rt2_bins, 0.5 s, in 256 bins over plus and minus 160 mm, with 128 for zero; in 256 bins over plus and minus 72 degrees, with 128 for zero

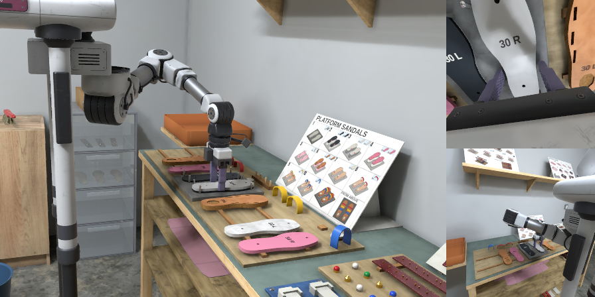R 572 -55 44, 1 1 -100, -3 -100 -1, 65. Base. Camera 50 -1341 508, 37 90 -25, 93 -37 6

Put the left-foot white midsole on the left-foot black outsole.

0 126 77 159 127 129 129 105 128 128 128
